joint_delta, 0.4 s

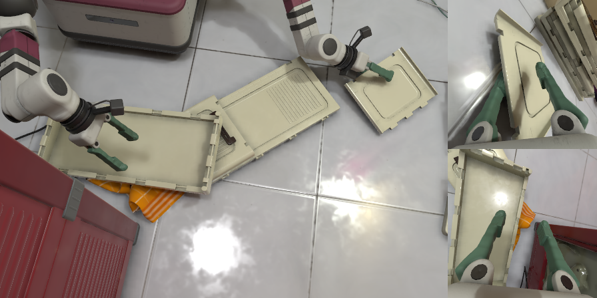R joints 70 -8 31 -147 74 -68, 570 134 214, 16 52 -84, 99 -5 15, 60. L joints -14 43 54 -25 -48 -2, 181 739 40, -3 88 -48, 45 44 78, 49. Torso joints 18. Camera 805 393 1003, -33 -5 -94, -16 99 0

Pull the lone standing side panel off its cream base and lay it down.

R500500499500500500500 L437492587498463516501
